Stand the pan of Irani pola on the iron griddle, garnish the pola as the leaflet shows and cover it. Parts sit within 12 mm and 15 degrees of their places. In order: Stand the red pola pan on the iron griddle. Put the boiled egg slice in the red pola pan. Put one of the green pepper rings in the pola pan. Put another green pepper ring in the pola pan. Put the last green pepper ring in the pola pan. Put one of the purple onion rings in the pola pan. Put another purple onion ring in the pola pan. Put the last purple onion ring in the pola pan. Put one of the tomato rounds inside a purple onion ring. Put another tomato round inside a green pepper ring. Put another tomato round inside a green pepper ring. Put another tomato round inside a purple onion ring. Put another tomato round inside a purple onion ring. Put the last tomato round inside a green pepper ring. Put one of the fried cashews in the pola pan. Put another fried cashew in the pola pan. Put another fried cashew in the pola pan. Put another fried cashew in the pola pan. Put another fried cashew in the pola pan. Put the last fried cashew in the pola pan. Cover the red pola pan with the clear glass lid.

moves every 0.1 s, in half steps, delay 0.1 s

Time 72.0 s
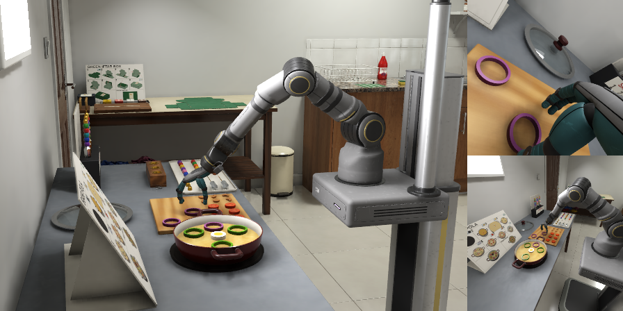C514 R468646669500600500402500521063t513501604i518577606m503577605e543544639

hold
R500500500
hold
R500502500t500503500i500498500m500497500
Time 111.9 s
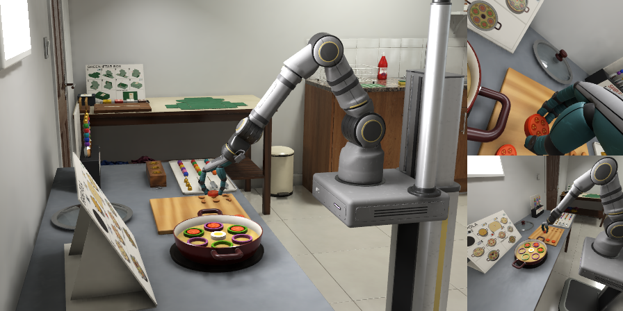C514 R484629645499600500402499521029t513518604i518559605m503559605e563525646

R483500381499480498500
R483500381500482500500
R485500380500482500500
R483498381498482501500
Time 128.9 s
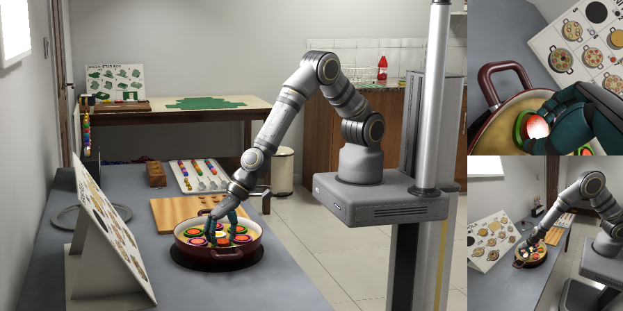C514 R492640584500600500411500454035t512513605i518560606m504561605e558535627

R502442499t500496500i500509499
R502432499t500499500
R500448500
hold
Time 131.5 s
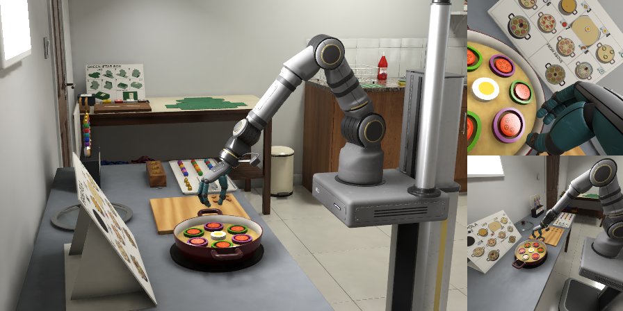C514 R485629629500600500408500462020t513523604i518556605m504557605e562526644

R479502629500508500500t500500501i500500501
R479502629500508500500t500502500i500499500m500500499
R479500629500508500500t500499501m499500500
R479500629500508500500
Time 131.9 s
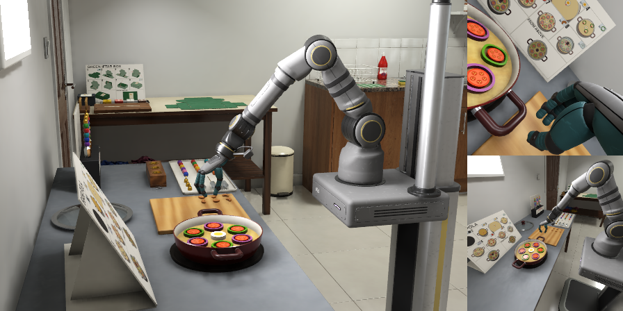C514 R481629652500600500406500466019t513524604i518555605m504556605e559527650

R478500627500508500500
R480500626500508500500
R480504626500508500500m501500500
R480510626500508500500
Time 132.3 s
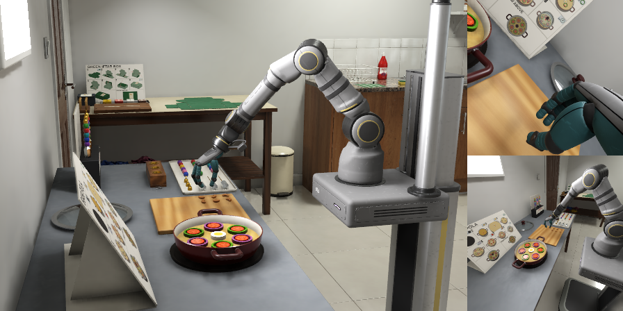C514 R478629675500600499404500471020t513523605i518555605m503556605e553531656

R481532617502508499500
R485554603503508501500
R488566569501506502500
R494562538501504502500
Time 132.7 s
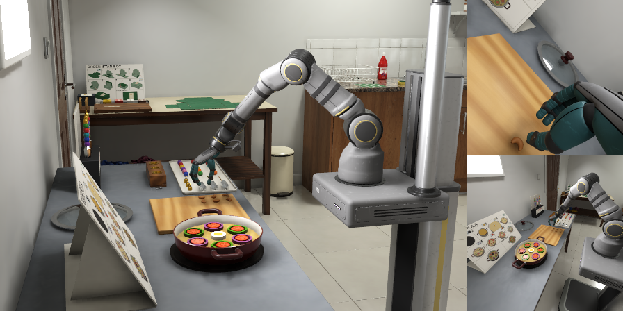C514 R475637694500600500403500475020t513523605i518555605m504556605e545540664

R496540514
R500518504500502500500
R500504500
hold
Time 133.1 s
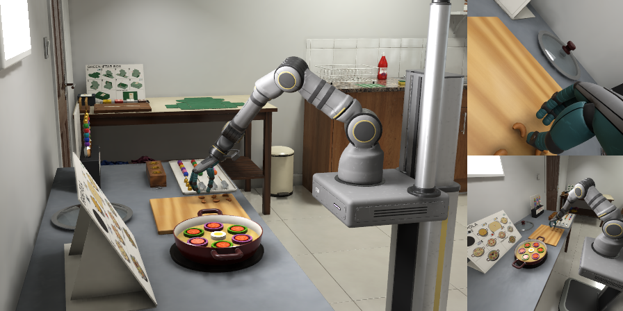C514 R475643696500600499403500477020t513523605i518555605m504556605e543544666

hold
hold
hold
R499498498
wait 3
R502510496
R502520492
R503528489501500502500
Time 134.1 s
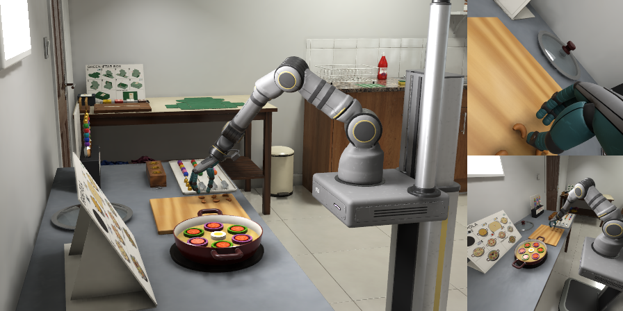C514 R475643696500600500403500477020t513523605i518555605m504556605e543544666

R504528491
R503528494
R501528497
R500520500
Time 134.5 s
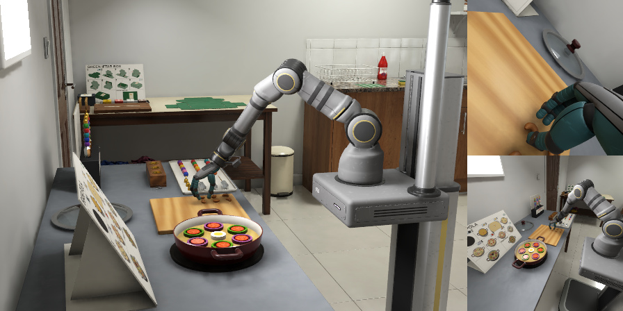C514 R475649694499600500403499477020t513523605i518555605m504556605e541546667

hold
hold
hold
Rt500506500i500496500m500495500
hold
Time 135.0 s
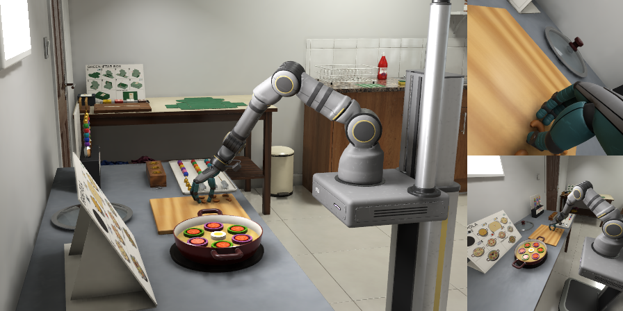C514 R475651694499600500403499477020t513523605i518555605m504556605e541547667

Rt500506500i500496500m500495500
Rt500506499i500496500m500495500
Rt500506499i500496500m500495500
Rt500501499i500496500m499500500
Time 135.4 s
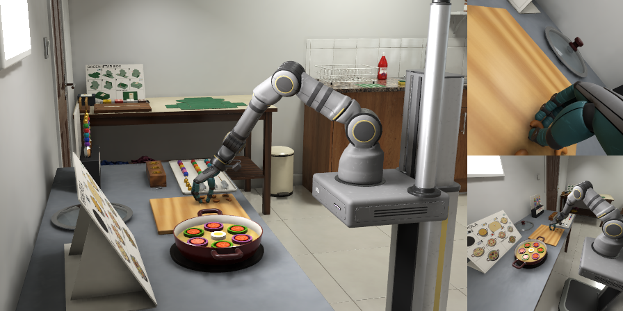C514 R476651694499600500403499477010t513528605i518551605m504550606e541547667

Rt500505498i500499499m500499499
Rt500507498i500498499
R499482498m500498499
R498448497501500502500
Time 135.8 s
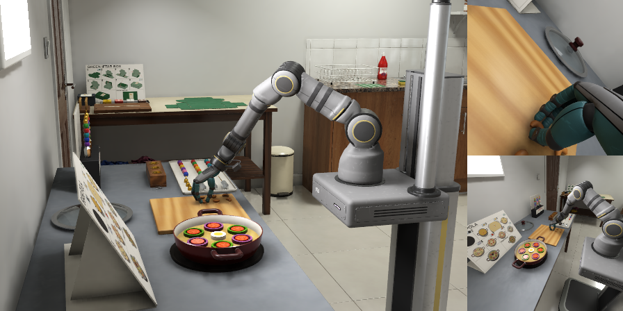C514 R475651694499600500403499477009t513529604i518550605m503550605e541547667

R498416485500500504500i499497499m500497499
R498398464498500508500
R496406433496498509500
R494432404496498509500
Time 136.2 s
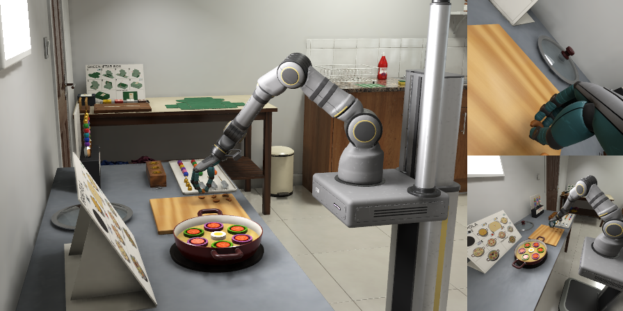C514 R475636690496600500403496477009t513529605i517551605m503550605e548536662

R492462385498498508500
R491484374498498508500
R490496372498498508500
R490500370496498509500
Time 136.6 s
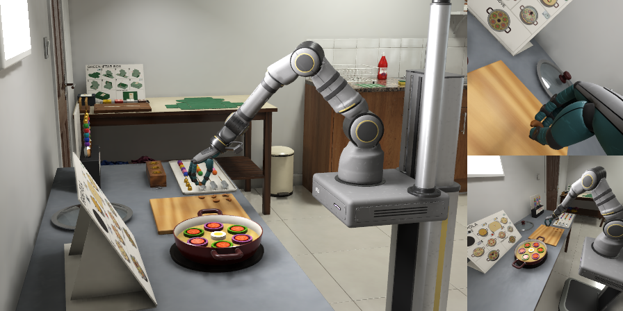C514 R473629669490599498404490475009t513529605i517551605m503550605e554530655

R490500370496498509500
R490500370497500511500
R491500371497500511500
R491500371497498511500
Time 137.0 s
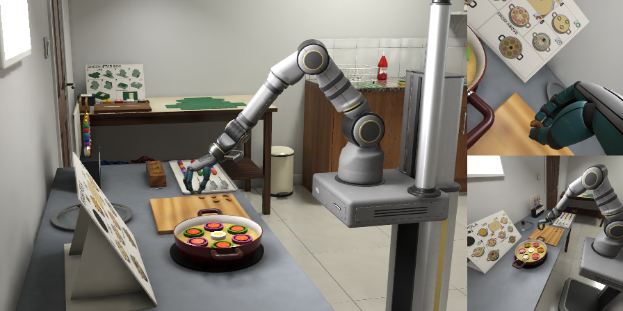C514 R471629648485599496404484475009t513529605i517551605m503550605e555530649

R490500372496498509500
R490500372496498509500
R490502372496500509500
R490504372497500511500
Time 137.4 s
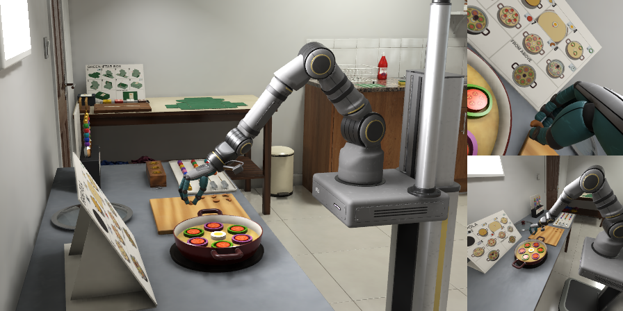C514 R469629624479598494406478475009t513529605i517551605m503550605e556532637

R490516377497500511500
R492536389497498511500e513560401
R495554418498498508500e504568415
R496564456e496564440
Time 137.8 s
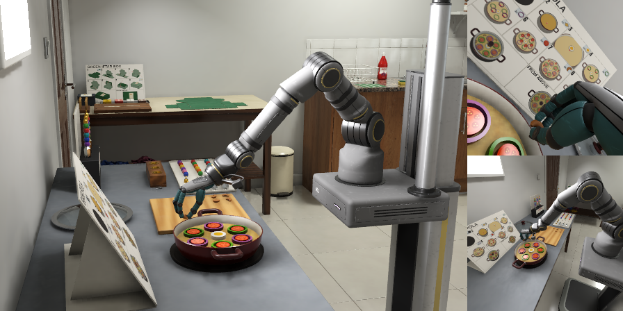C514 R467633600473596492408471474009t513529605i517551605m503550605e559542617

R498554488e490546466
R499530503499500503500e494524485
R501510502e497508495
hold
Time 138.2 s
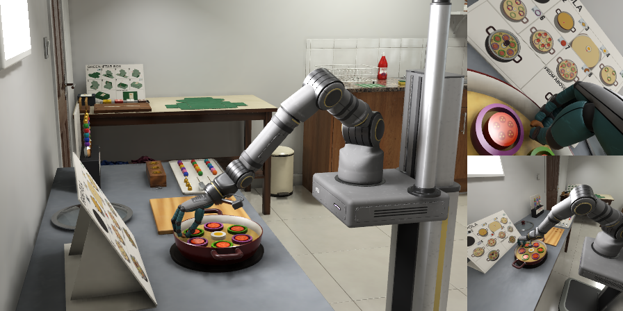C514 R467642596471595492408469474009t513529605i517551605m503550605e558548612

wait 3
R499498503
hold
hold
R499500503
Rt499505499i500496499
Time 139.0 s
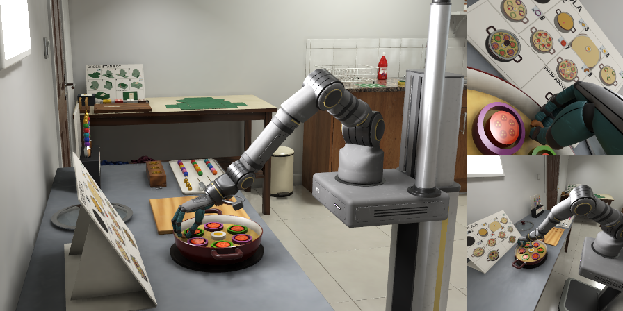C514 R467642596470595492408469474009t513529605i517551605m503550605e557548612

hold
hold
R499500503t500503499i500499499m500499499
R499502503t501500500i500501500m500500501
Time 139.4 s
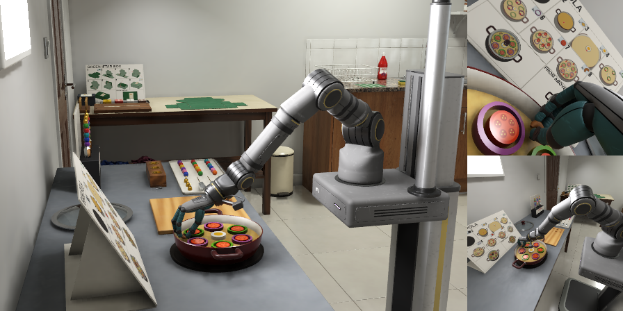C514 R467642596470595492408469474009t512529605i517550605m503550605e557548612

Rt501499500i500502500m500501500
Rt500499500i500502500m500502500
Rt500498499i500503500m500503499
R499498503t500497500i500503500m500504500
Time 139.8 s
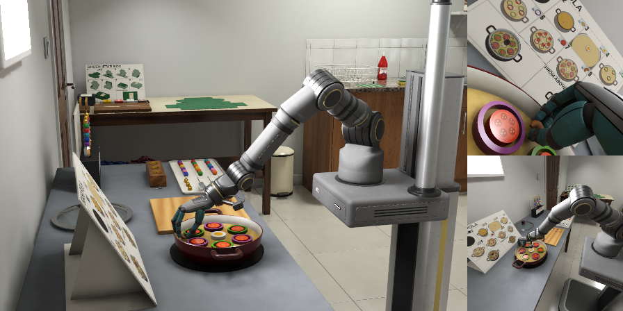C514 R467642597470595492408469474012t513527605i518552605m503551605e557548612

R499480503t500496499i500503500m500506500
R498456501t500497500m500506501
R500434500t500498500m500503500
R501426502
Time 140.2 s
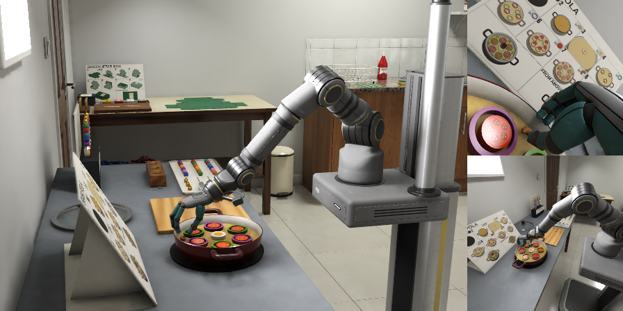C514 R467636596470595492408469474020t512523604i518555605m503557605e559544615

R501446502m500499500
hold
hold
hold
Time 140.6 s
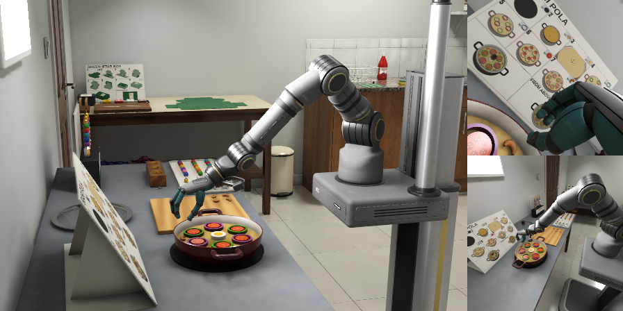C514 R467629597470595492408469474020t512523605i518555605m503556605e561539618

hold
Rt500497501i500505502m500497498
Rt500487502i499516503m501486488
Rt500475501i496526501m501482474
Rt501471498i496527497m501484466
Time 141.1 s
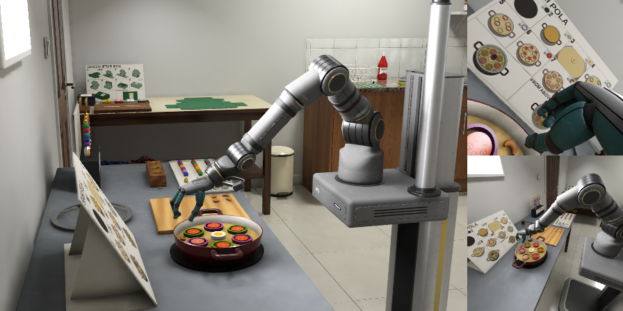C514 R467629597470595492408469474033t512512607i517571608m504543593e561539618

Rt500478497i496518496m501493472
Rt500488497i498509497m501500484
Rm501500492
Rm500500496
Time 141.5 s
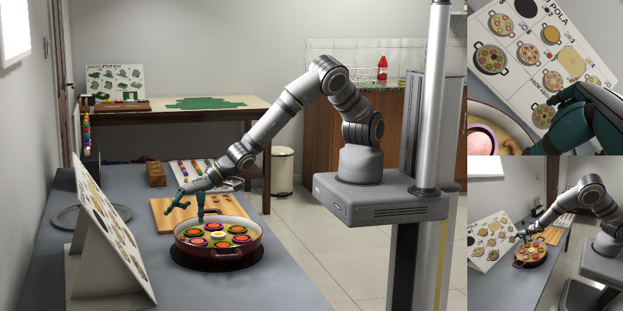C514 R467629597470595492408469474059t512491604i513588604m505537566e561539618

R499498507500502500500t500503501i500497501
R505498536501506497500t500509501i500492501
R510498570501510495500t500511501i500488501
R513498603502514492500t500512500i500490500
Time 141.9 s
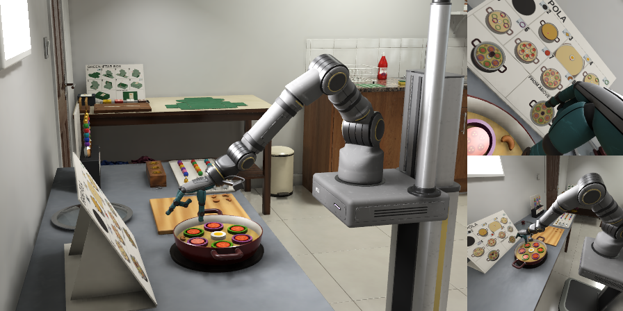C514 R468629602471596493407470477048t513498605i513579607m505537563e561537619

R515500620501516490500t500510500
R518500628501516490500t500511500i500494499
R519500630501516490500t500513500i500491500
R519498630501516490500t500511500i500490500
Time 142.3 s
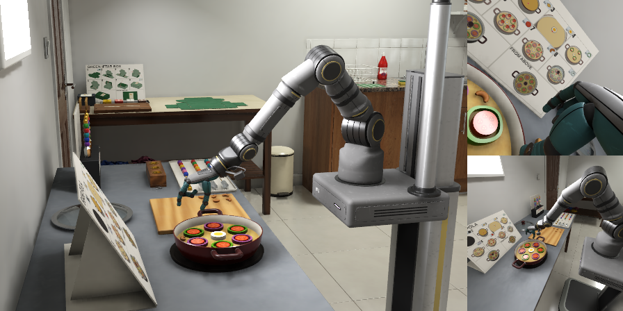C514 R471629624476597496404476486030t513510605i513570606m505537563e560532630

R519500630501518490500t500510500i500489500
R517500631501518490500t500508500
R519500630501518490500t500502500i500494500e497486559
R517498631500518488500t500504500i500495500e498488561
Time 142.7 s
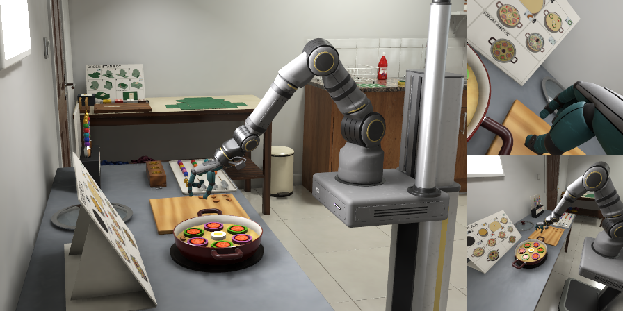C514 R475629648482598499402482497015t513520605i513559606m505536563e559528641

R518500628500516488500t500503499i500495499m500500499e497490564
R516500629500518488500t500506498i500493498m500500497
R519500630501518490500t500501500i500498500m500500499
R519498630500518491500i500501500m500500501
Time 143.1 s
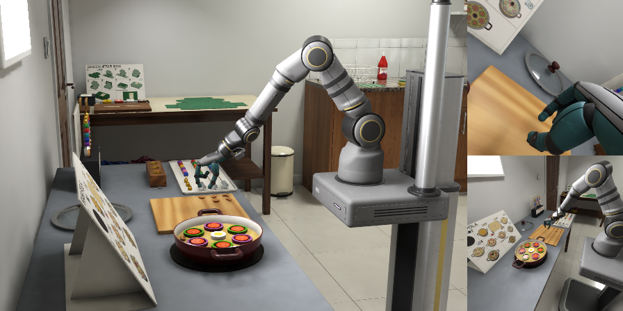C514 R478629671489599501401489508008t513524604i513553605m505536561e558527653

R517498631500516491500
R517502631499516489500
R518512628499516489500
R517532619499518489500
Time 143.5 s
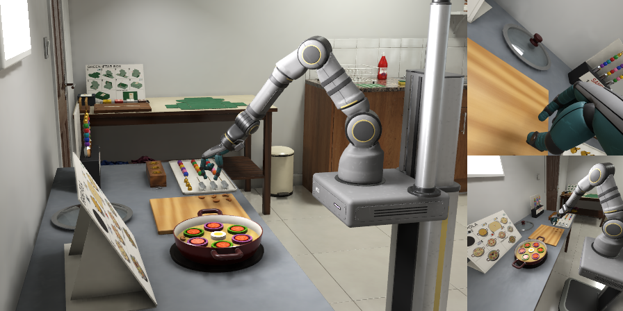C514 R482630695495600501402495518011t513523605i513555605m505536562e559528667

R515554604500516491500
R508564571499514494500e459544528
R504562539500510496500
R502540515500506496500
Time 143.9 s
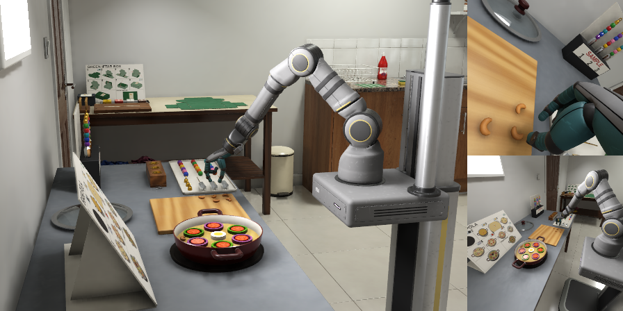C514 R484640710500600500404500527011t513523605i513555605m505536562e552535673

R500518504
R498504501500502500500
hold
hold
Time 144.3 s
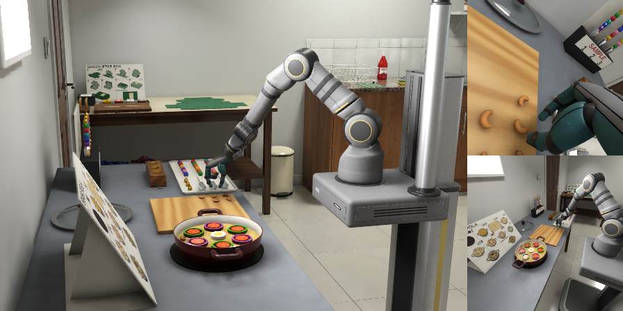C514 R484643710500600500404501528011t513523605i513555605m505536562e551537673

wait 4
R499498498
hold
hold
hold
R500510496
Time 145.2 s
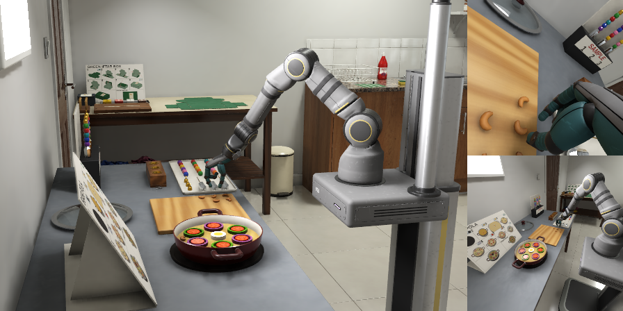C514 R484642710500600500404500528011t513523605i513555605m505536562e551537673

R498520492
R499528489
R497530490
R499530494
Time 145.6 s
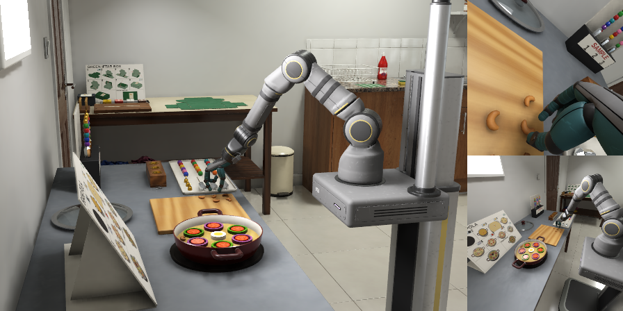C514 R484646709500600500404500528011t513523605i513555605m505536562e549538673

R499528498501500502500
R500518500
hold
hold
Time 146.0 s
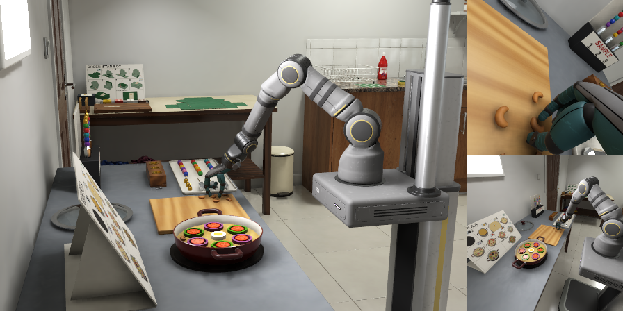C514 R484651708500600500404500528011t513523605i513555605m505536562e546542672

hold
Rt500504500i499499501
Rt500506500i500497501
Ri500496500
Rt500505500i501493500
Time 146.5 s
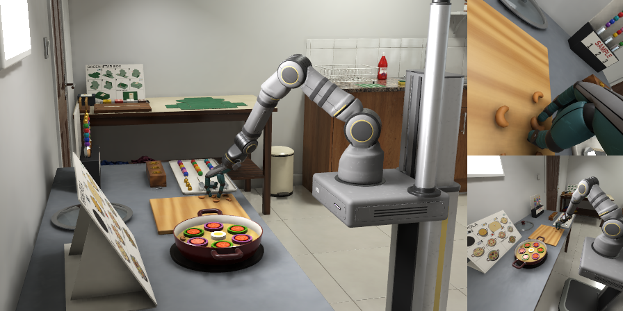C514 R484650708500600500404500528005t513527605i513554606m505536562e546542672

Rt500505500i501493500
Rt500502499i500497499
R499496498m500500499
R500468496499498498500m500500498
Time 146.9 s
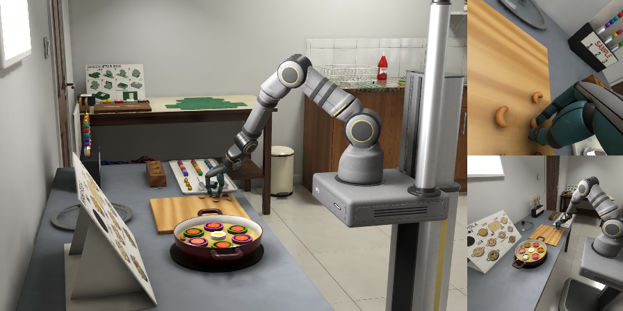C514 R484650708500600500404500528004t513528605i513551606m505536563e546542672

R501434493498494497500
R506406478500490496500m500500498
R512400456499488494500
R519418425499486494500
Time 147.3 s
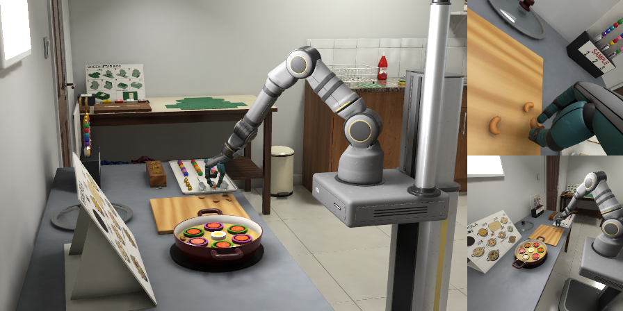C514 R485636704502600500403502523004t513527604i513551605m505537560e555532671

R527446402498486492500
R531472385498486492500
R533490380498486492500
R533498376498486492500
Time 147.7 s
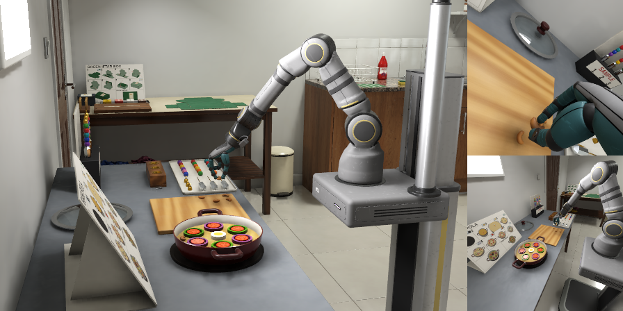C514 R489629688505600499401505516004t513527604i513551605m505537560e561526663

R533502376499486494500
R533502376499484494500
R534502377499484494500
R534500377500484491500
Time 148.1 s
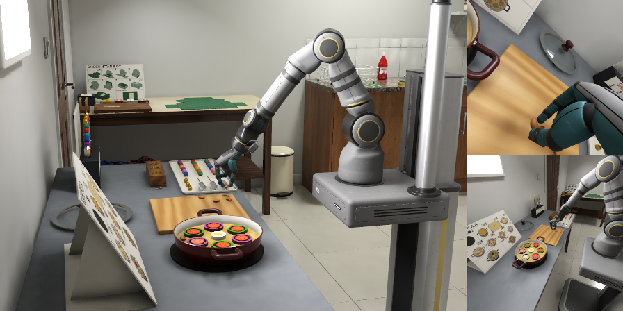C514 R495629665509600500401509507004t513527604i513551605m505537560e567522654

R532500378500486491500
R532500378500486491500
R532500378499486494500
R533502376499486494500e536508426
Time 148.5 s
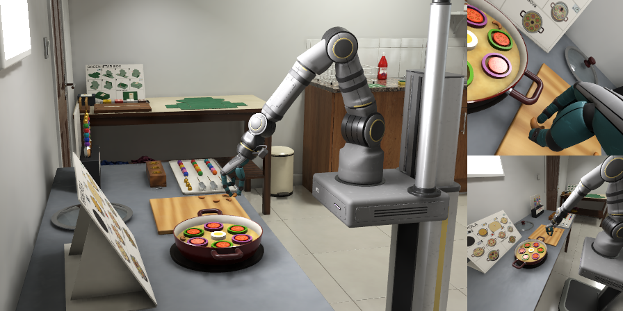C514 R502629640514599501401514496004t513527604i513551605m505537560e574521640

R533502376499486494500e539516415
R532502374501484493500e546524407
R531506377501484493500e545530410
R529526389501484493500e527536422
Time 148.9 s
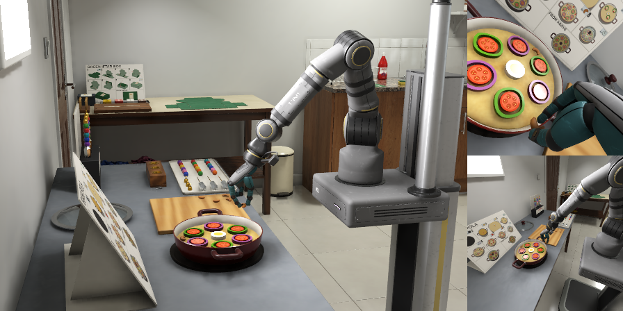C514 R507629621518598502402518489004t513527604i513551605m505537560e579523629

R525548407499486494500e503536441
R516562443500490496500e477528467
R506560474
R501540495
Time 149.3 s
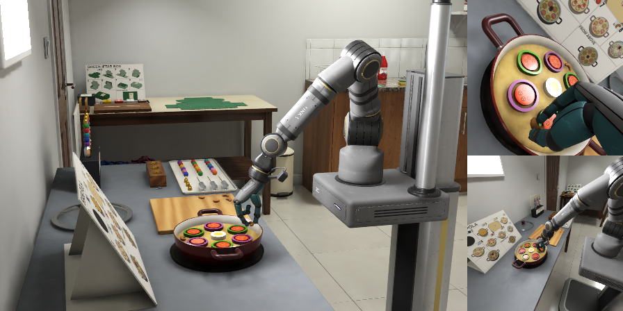C514 R511639605521598505404521481004t513527604i513551605m505537560e579531616

hold
hold
hold
hold
hold
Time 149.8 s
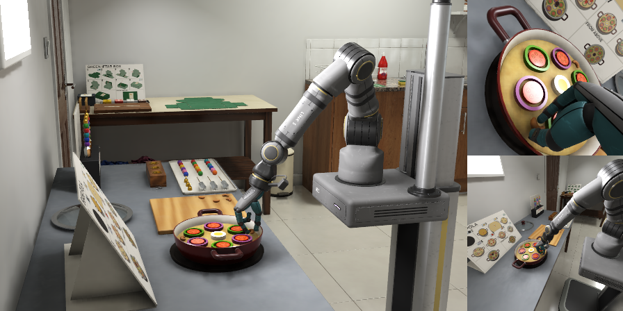C514 R512642605521598504404521481004t513527604i513551605m505537560e577531616

hold
R498500504
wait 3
Rt500502500i500499500
Rt500501500
Rt500499500i500501500
Rt500498500i500501500
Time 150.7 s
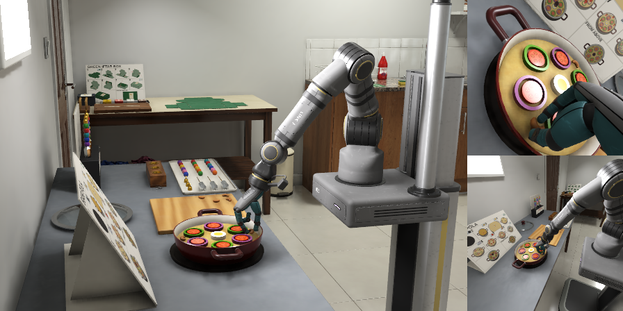C514 R511642605521598504404521481004t513527605i513552606m505537560e577531617

Rt500498500i500502500
Rt500497500i500503500
Rm500500501
hold
